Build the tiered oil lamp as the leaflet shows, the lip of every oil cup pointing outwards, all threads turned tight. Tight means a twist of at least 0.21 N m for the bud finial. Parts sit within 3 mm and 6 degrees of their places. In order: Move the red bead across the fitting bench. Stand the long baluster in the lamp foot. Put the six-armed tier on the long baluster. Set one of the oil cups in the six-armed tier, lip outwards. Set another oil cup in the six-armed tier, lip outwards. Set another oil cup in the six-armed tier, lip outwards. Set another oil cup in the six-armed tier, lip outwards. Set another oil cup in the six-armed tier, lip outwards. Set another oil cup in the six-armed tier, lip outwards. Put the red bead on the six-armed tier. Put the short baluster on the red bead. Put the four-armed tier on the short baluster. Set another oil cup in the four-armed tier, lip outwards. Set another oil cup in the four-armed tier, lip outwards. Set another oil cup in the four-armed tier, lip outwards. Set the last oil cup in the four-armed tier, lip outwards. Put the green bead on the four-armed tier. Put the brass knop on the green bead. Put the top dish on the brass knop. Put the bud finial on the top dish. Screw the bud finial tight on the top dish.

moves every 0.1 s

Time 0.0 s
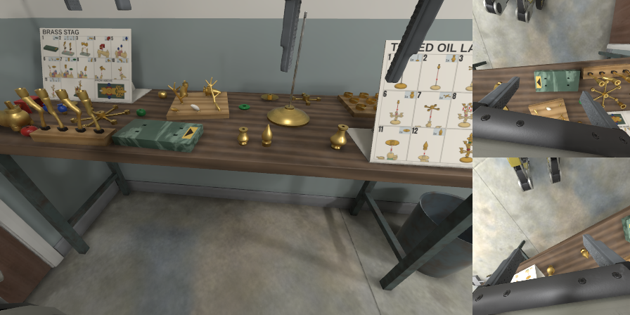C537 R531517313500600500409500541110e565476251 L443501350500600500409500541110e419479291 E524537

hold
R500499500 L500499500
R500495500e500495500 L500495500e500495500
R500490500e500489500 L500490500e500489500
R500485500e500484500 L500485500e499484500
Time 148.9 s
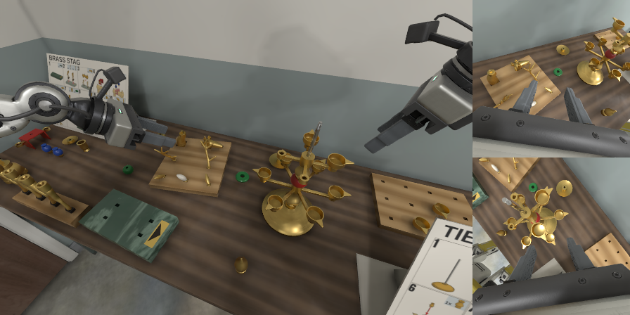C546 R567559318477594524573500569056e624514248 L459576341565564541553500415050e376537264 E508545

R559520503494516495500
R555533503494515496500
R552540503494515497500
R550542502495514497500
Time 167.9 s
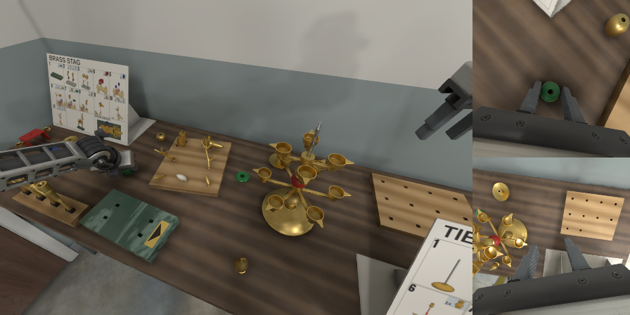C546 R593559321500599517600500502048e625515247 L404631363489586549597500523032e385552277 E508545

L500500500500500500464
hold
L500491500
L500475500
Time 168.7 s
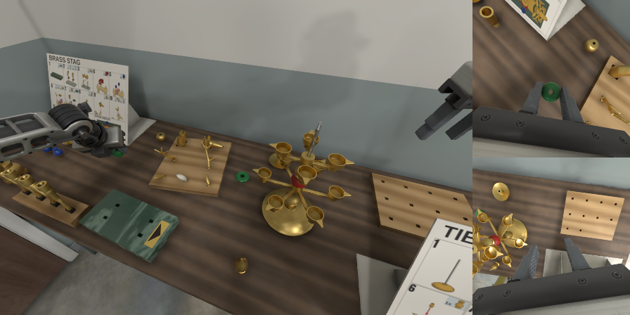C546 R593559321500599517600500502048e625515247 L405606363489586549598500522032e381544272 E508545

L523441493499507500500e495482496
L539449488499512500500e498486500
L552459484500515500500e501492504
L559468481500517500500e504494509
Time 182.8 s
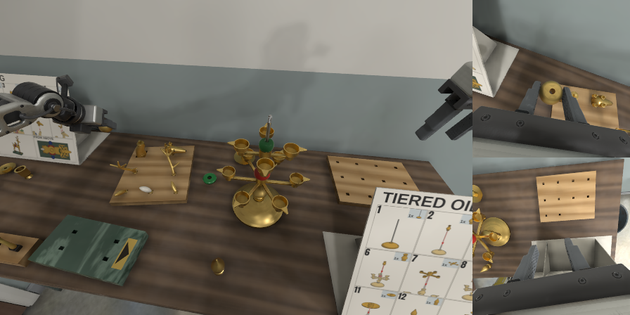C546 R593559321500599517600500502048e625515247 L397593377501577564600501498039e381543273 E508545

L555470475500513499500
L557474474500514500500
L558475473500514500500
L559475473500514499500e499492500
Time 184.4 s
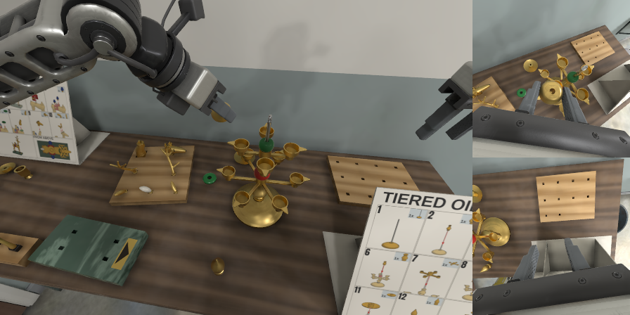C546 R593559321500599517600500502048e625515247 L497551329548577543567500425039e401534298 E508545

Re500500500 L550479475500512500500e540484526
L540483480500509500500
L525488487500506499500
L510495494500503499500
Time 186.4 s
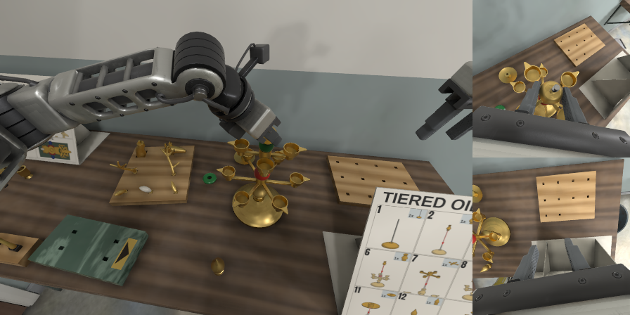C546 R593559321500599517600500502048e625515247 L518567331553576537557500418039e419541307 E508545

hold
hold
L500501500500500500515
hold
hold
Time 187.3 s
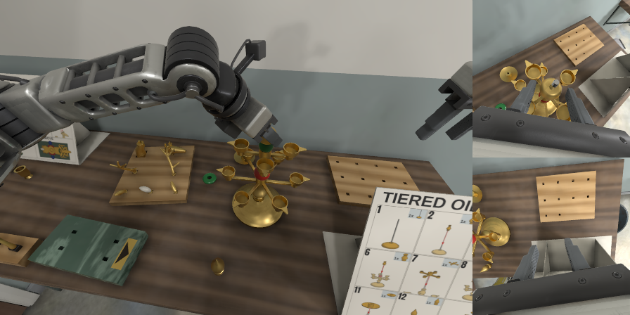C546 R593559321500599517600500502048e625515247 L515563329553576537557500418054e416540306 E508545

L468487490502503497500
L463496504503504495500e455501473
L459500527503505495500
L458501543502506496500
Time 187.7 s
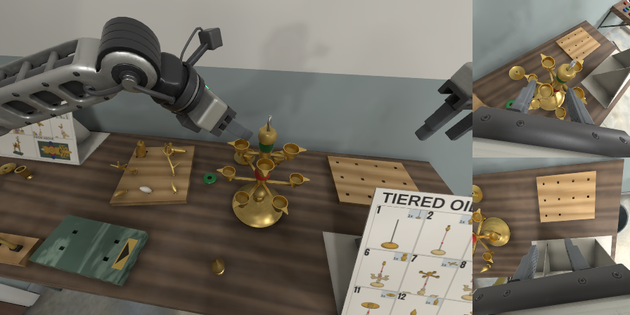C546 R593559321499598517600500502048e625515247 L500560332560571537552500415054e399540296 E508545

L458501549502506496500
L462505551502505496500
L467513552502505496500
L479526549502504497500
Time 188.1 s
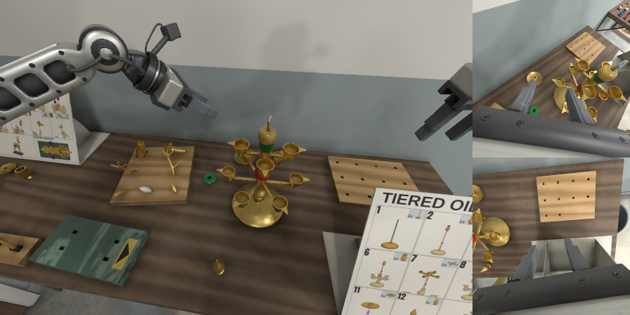C546 R593559321500599517600500502048e625515247 L483563353567567533545499411054e393543290 E508545

L494541542502503498500
L509551533502502499500
L519556524
L526558517501501500500
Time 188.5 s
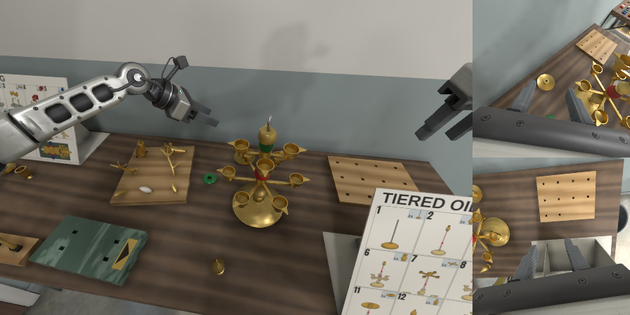C546 R593559321500599517600500502048e625515247 L484583369570564532542500409054e401552294 E508545

L529558513
L531557512
L531557511
L528551510
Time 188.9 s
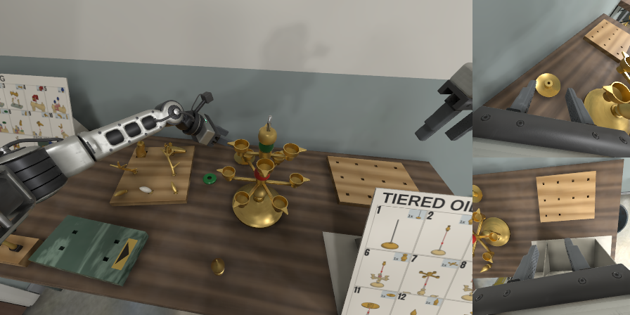C546 R593559321500599517600500502048e625515247 L496608375570564532542500409054e416564299 E508545

L522541508
L515526505
L508511501
hold
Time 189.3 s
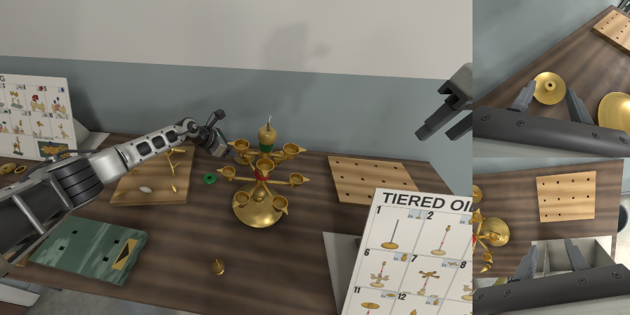C546 R593559321500599517600500502048e625515247 L503621377570564532542500409054e427569300 E508545

hold
hold
L507507503500500500490
L513514507
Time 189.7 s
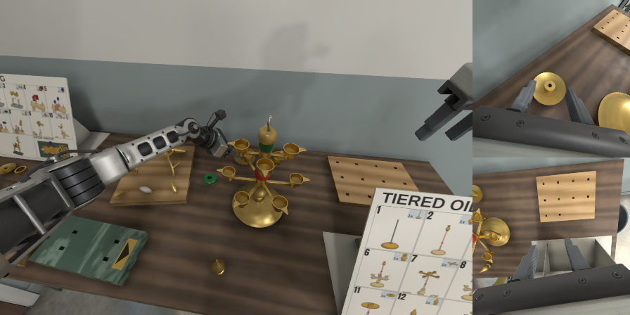C546 R593559321500599517600500502048e625515247 L504622378570564532542500409044e429570300 E508545

L514515506
L510513505
L507512503
L506511503
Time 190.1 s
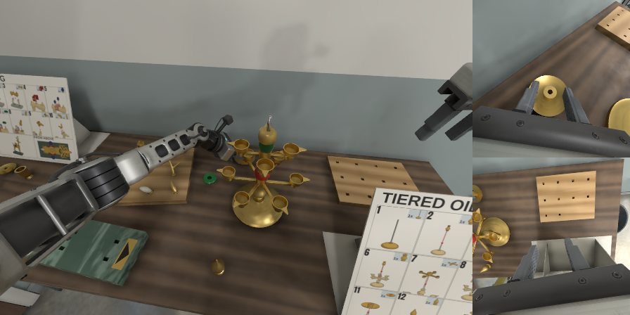C546 R593559321500599517600500502048e625515247 L509628380570564532541500409044e438571301 E508545

L504507502
hold
hold
hold
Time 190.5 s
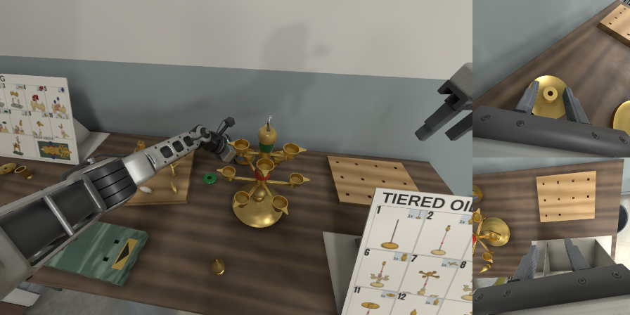C546 R593559321500599517600500502048e625515247 L510629380570564532542500409044e441572301 E508545

L500500500500500500460
L500500500500500500460
L500500500500500500471
hold
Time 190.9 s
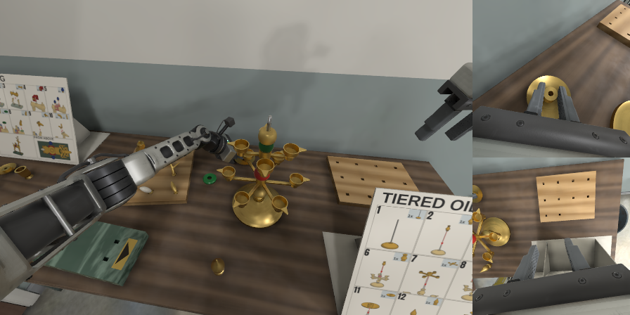C546 R593559321500599517600500502048e625515247 L510630380570564532542500409023e441572301 E508545

L496493498
L488480495
L484467494
L486459494500500500500
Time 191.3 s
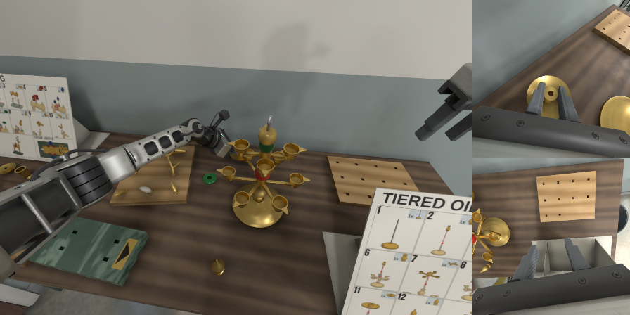C546 R593559321500599517600500502048e625515247 L505620378570564532542500409023e431570301 E508545

L492450495
L497441498
L499435498
L500433496
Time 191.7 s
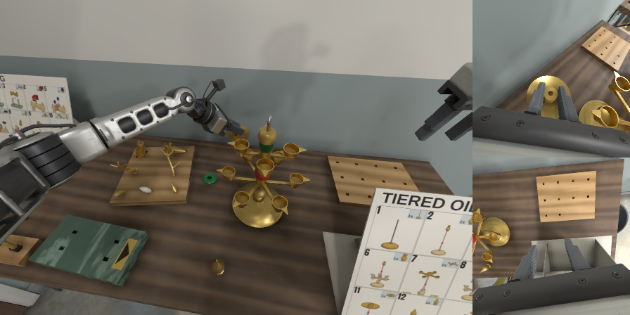C546 R593559321500599517600500502048e625515247 L503594377569564532542500409023e420559303 E508545

L500435489500501500500
L500438478500503500500
L499443467500504499500
L498449458500504499500e476477493
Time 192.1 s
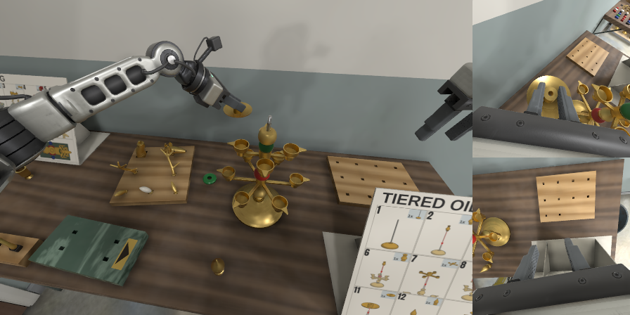C546 R593559321499599517600500502048e625515247 L503568366571564530539500408023e412547303 E508545

L498456450500505500500e475479490
L499462445499506500500e476483488
L499466442499506499500
L498468441500506499500
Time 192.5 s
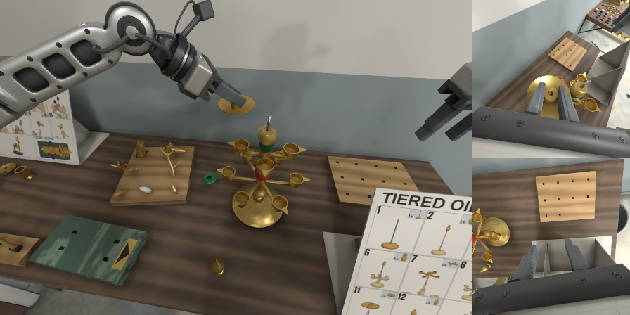C546 R593559321499599517600500502048e625515247 L502552341573564524532500405023e402539298 E508545

L498472447500506500500
L499477457499505500500
L500486472499504500500
L500494488
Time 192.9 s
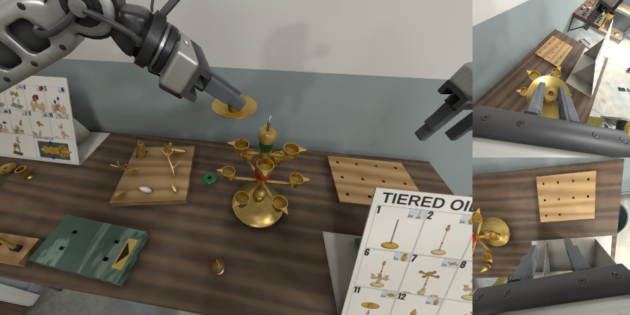C546 R593559321500599517600500502048e625515247 L501543326574564520526500403023e397535295 E508545

hold
hold
L513501504
L526503507
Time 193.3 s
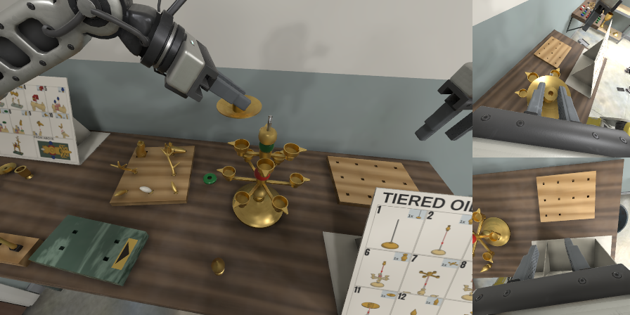C546 R593559321500599517600500502048e625515247 L505544327574564519525500403023e399535296 E508545

L531505508
L529505507
L525506506
L520507505
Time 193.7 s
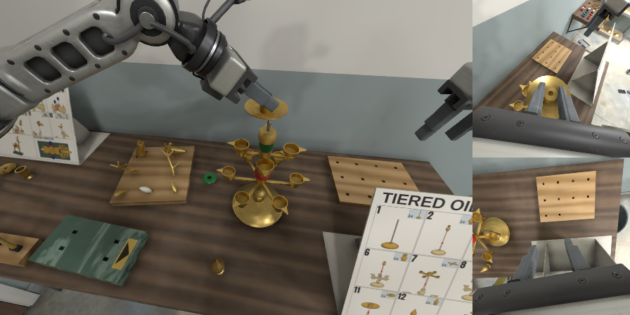C546 R593559321500599517600500502048e625515247 L517547330574564519525500403023e409536303 E508545

L511510503
L504513501
L500517500
L499521500
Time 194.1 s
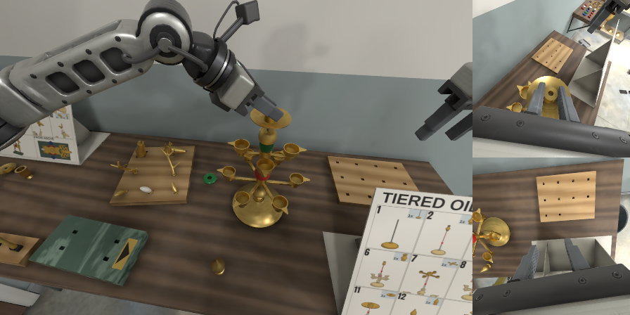C546 R593559321500599517600500502048e625515247 L519553330574564519525500403023e411538304 E508545

L500519501e495506497
L500514500
L500507500
hold
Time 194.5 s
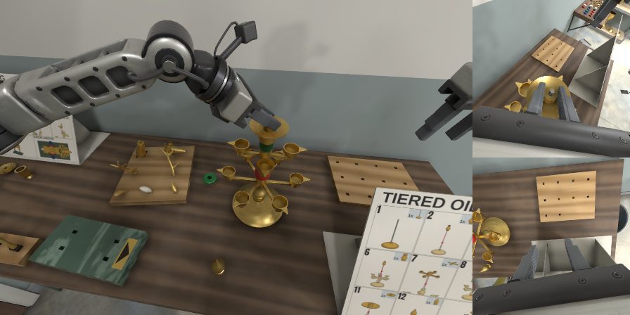C546 R593559321500599517600500502048e625515247 L519558330575564520525500403023e410540303 E508545

hold
L501502500500500501529
hold
hold
hold
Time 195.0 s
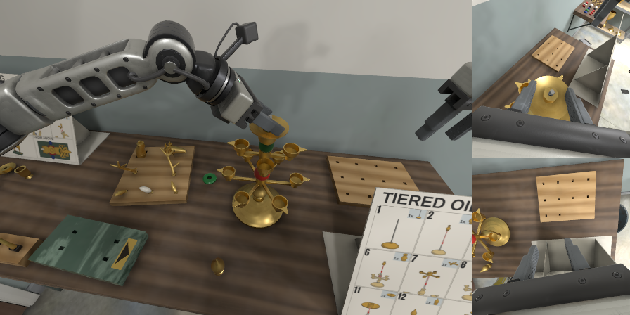C546 R593559321500599517600500502048e625515247 L519558330574564520525500403052e410540303 E508545

L493495498
L481484495
L472479486499501504500
L469483473497503512500
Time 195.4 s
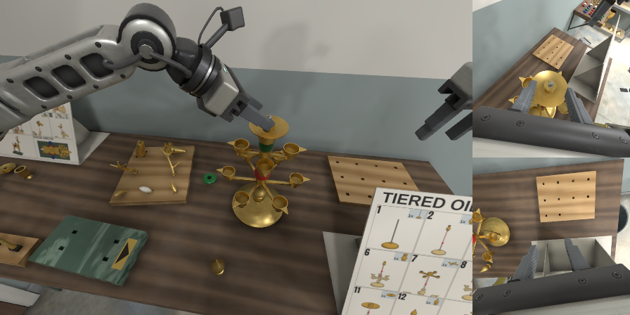C546 R593559321500599517600500502048e625515247 L512552327573566519525500403052e405537300 E508545

L471493459495504521500
L473503446494506530500
L474518443494507533500
L476536448495506530500
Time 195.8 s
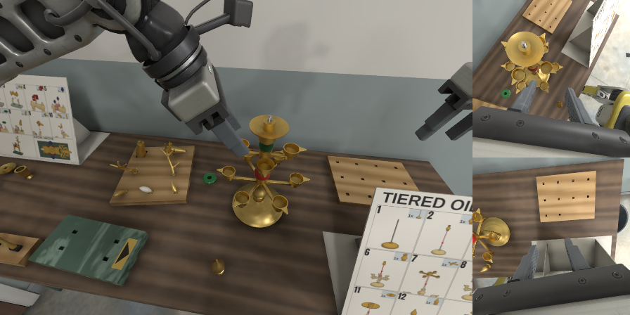C546 R593559321500599517600500502048e625515247 L500554306543590508517501401052e407526302 E508545

L480550459496505525500e517497510
L485558470497504519500
L489561477498503514500
L492563482498502510500
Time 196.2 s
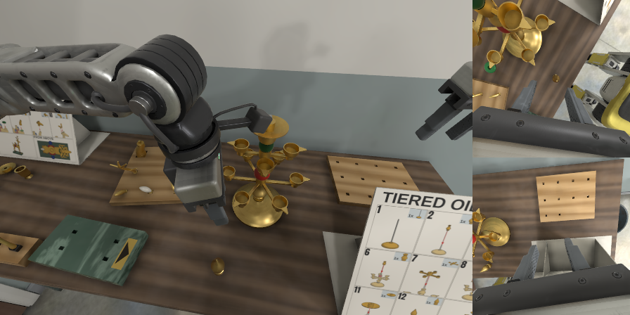C546 R593559321500599517600500502048e625515247 L493578292515599502511501401052e415530306 E508545

L493563485499501508500
L493562486499501508500
L494556488499502507500
L496545491500502506500
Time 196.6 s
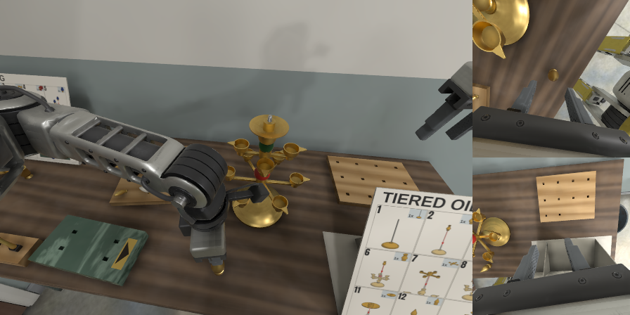C546 R593559321500599517600500502048e625515247 L490605286503600500509500400052e420544307 E508545

L497529494
L498512497500500501500
hold
hold
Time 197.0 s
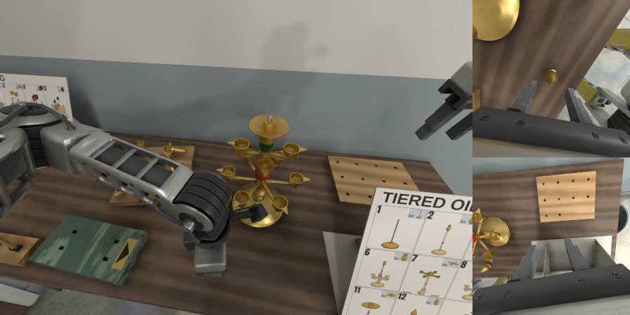C546 R593559321500599517600500502048e625515247 L489612284500600500508500400052e421549307 E508545

hold
L501515500e501504500
L501530500
L501532500
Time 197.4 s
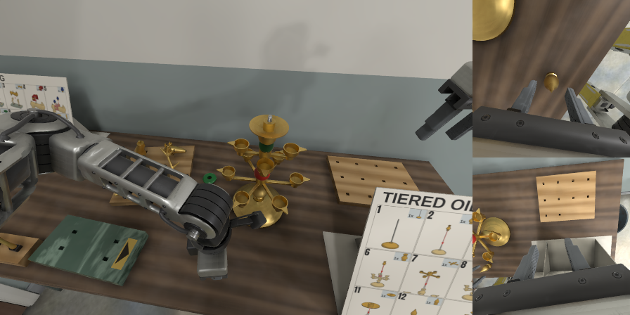C546 R593559321500599517600500502048e625515247 L490620284500600500508500400052e422551306 E508545

L500527500
L500522500
L500517499
L500510499
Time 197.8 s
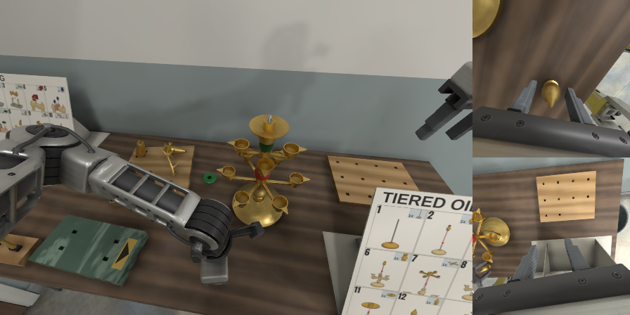C546 R593559321500599517600500502048e625515247 L490629284500600500508500400052e423556305 E508545

hold
hold
hold
L500499501500500500460
L500500501500500500460
